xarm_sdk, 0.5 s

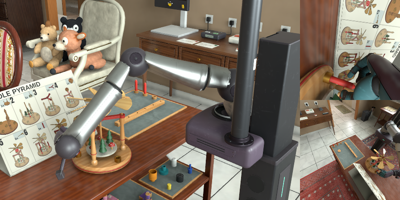R 512 370 82, 24 -85 -48, 96 27 2, 16, tips 15 25 124, 15 69 125, 6 43 73, -10 41 64, -22 40 58. Base. Camera -508 1060 790, 62 -67 -40, -73 -68 1
arm.set_servo_cartesian([512.2, 370.5, 82.4, 178.0, 61.5, 103.6])
arm.set_gripper_position(145)
arm.move_thumb(14.6, 24.8, 124.4)
arm.move_index(15.1, 69.1, 125.4)
arm.move_middle(6.3, 43.2, 73.2)
arm.move_ring(-10.2, 41.4, 64.0)
arm.move_little(-22.2, 40.1, 57.8)
base.move(0.0, 0.0, 0.0)

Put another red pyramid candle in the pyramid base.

arm.set_servo_cartesian([494.1, 435.2, 151.9, 178.0, 61.6, 103.7])
arm.set_gripper_position(146)
arm.move_thumb(14.6, 24.9, 124.4)
arm.move_index(15.1, 68.6, 125.4)
arm.move_middle(6.3, 43.3, 74.1)
arm.move_ring(-10.2, 40.5, 65.1)
arm.move_little(-21.4, 39.6, 58.9)
base.move(-0.1, -0.2, 0.0)
